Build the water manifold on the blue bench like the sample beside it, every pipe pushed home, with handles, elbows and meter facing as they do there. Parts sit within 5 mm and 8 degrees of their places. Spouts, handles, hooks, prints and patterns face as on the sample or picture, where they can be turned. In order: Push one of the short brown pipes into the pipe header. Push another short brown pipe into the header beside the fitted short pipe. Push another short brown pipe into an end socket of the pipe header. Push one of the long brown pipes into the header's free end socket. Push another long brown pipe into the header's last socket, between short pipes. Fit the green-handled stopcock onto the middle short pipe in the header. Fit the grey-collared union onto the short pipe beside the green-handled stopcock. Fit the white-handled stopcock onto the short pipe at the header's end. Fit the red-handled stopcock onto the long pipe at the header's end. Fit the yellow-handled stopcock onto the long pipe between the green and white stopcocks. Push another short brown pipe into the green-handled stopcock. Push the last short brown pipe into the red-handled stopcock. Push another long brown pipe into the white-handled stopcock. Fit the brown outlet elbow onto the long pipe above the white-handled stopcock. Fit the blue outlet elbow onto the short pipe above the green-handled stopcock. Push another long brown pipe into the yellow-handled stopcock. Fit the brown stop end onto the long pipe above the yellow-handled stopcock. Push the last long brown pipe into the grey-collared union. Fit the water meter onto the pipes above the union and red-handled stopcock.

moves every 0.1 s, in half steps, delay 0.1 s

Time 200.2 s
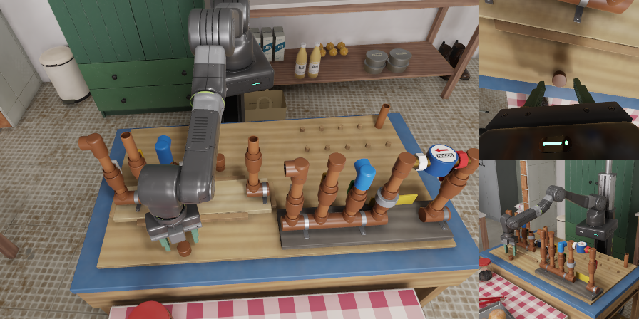C549 R460680340500600500595500530057e483590424

R502508501
R502518501
R502530501
R503534503
R503526503
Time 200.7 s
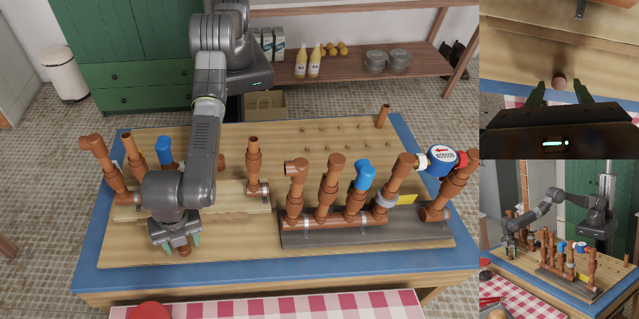C549 R460685340500600500595500530057e483592424

R501512502
hold
hold
R503498503500500500460
R503498503500500500460
R501498502500500500460
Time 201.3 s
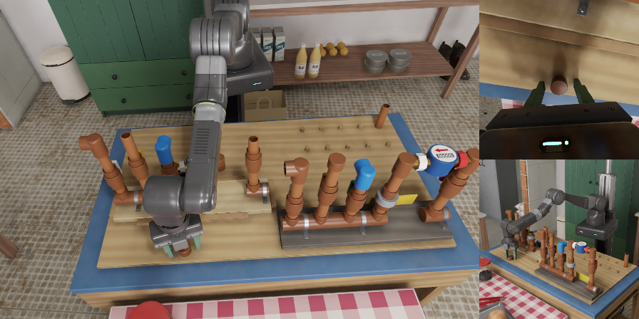C549 R460688340500600500595500530057e483594423

R501498502500500500460
R501498502500500500490
R501498504500500500490
R501498504498500501490
hold
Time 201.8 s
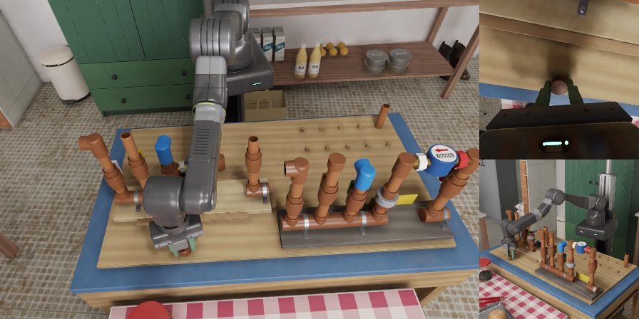C549 R460688340500600500595500530031e483594423

R502498501500500500500
hold
hold
hold
hold
R501484502
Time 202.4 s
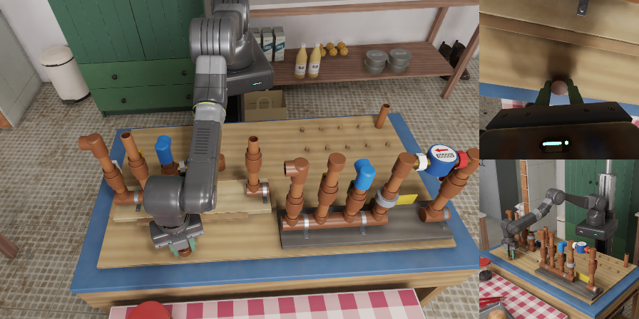C549 R460688340500600500595500530031e483594423

R501466502
R501438504
R501412504
R501388502
R501380502
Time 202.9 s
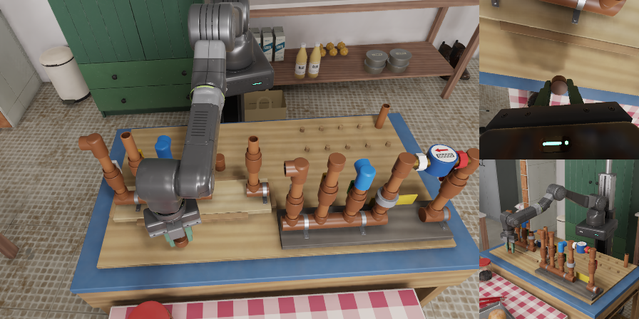C549 R460672340500600500595500530031e483587425

R501386504
R500396506
R495406512500502500500
R488412522500504500500
R475418538500508500500
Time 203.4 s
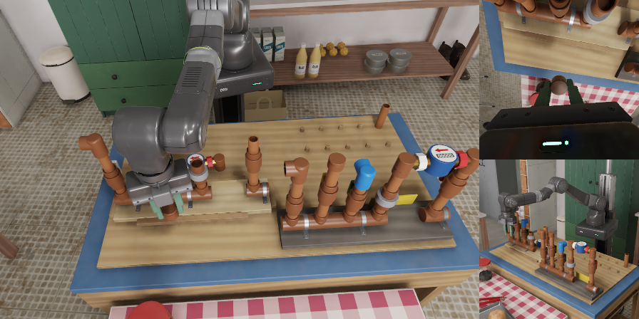C549 R459644341500600500596500529031e483576430

R465422552500510500500
R455426567500512500500
R448430579502516499500
R443436585502518499500
R442446583501516502500
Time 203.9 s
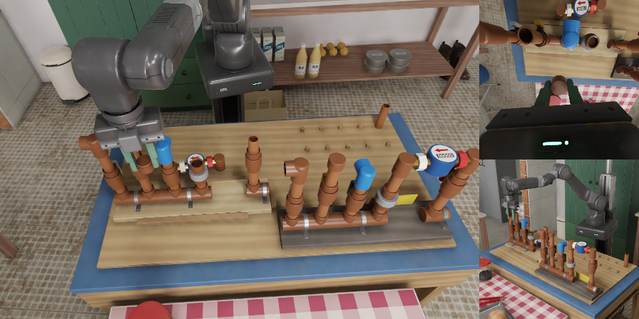C549 R447624358501600500598499517031e478557443

R448458575501514502500
R458468564500514500500
R470486548502510499500
R480504533502506499500
R490514517
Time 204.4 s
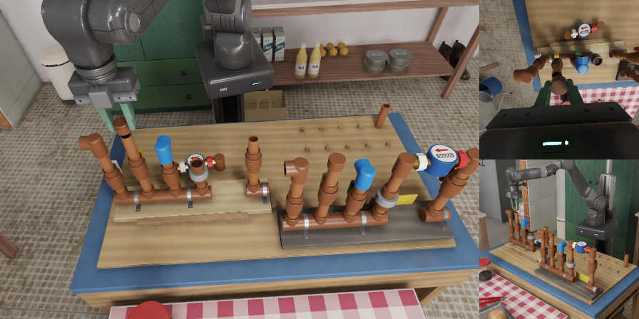C549 R436615374500600500600500506031e473543457

R498516507
R503508503
hold
hold
hold
hold
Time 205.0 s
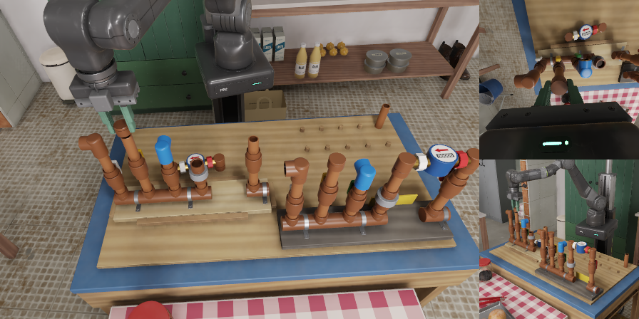C549 R434619376500600501600499505031e473543458

R501502502
R501506502
R503512503
R503514503
R502514501
R501516502
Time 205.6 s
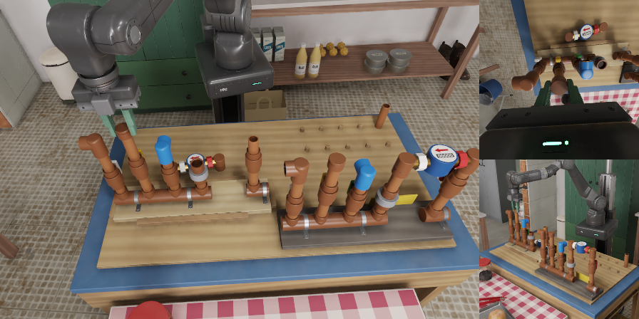C549 R434621376501600501600499505031e472543458

R501526504
R501532504
R501536504
R501538504
R501544502
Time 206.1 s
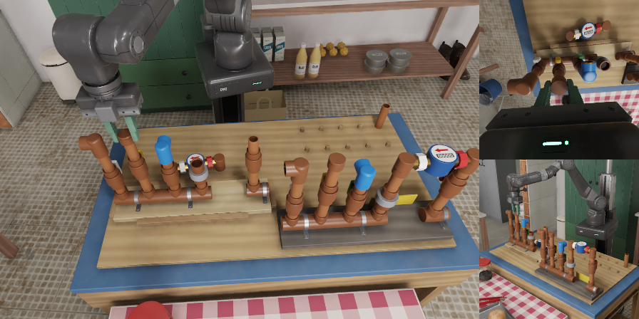C549 R434625376500600500600500505031e472544457

R502546499
R502548499
hold
R502546499502500499500
R500542500
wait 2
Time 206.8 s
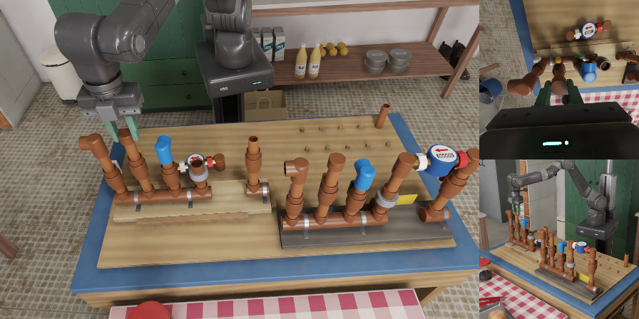C549 R434625376500600499600500505031e472544457

R502524499502500499510
R502508499502500499514
R502504501
hold
R501502502
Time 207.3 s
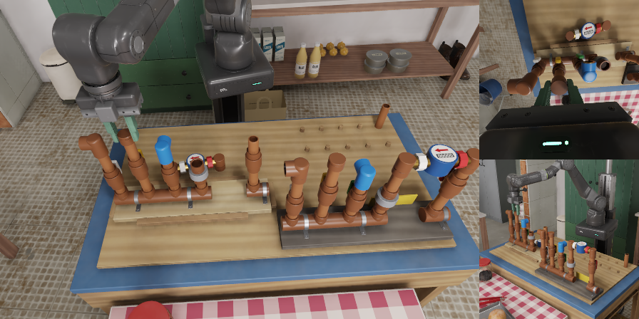C549 R434626376500600500600500505039e472544457

R501494502
R501482504
R503468503
R508452506
R520446511500496500500
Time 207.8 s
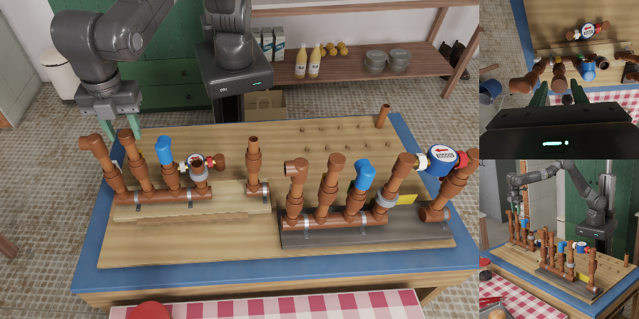C549 R434623375500600500600500505045e473543458

R550458523500490500500
R583480535500484500500
R604502545501478502500
R612518549500476500504
R614526549500476500500
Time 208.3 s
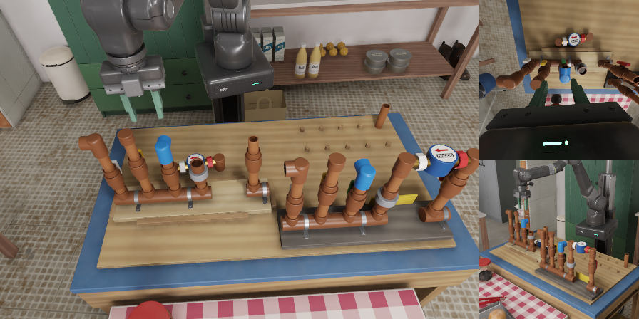C549 R451615382500600500599500517045e481535467

R614528549500476500500
R614530549500476500500
R614530549502476499500
R614530549501476498500
R614530549499476498500
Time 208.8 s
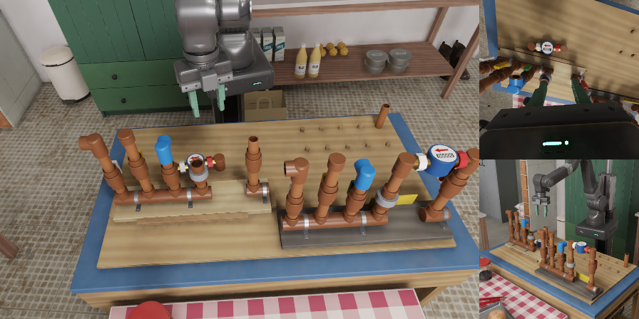C549 R482623395499600500592501539049e493528479

R614528549499476498500
R614528549500476500500
R612530549500476500500
R612530549499476498500
R612530549499476498500
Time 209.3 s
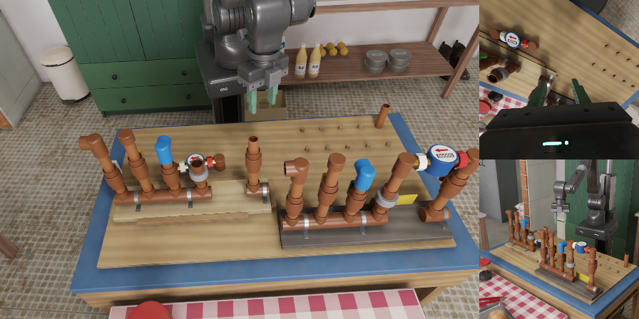C549 R510631407499600500582501557049e504525487

R614530549501476498500
R613530547502476499500
R611530547500476500500
R611530547499476498500
R611530547499476498500
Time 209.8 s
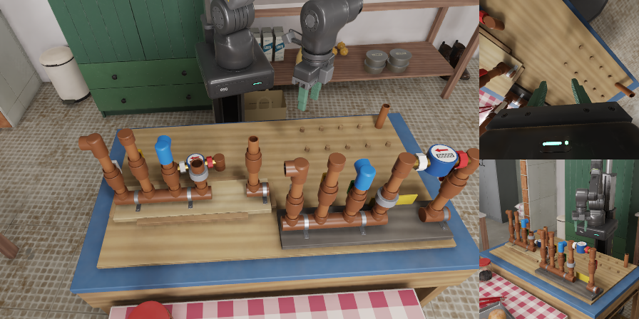C549 R545640421499600500565501576049e517526490

R613530547499476498500
R613528547501476498500
R611528547501476498500
R611530547499476498500
R611530547500476500500
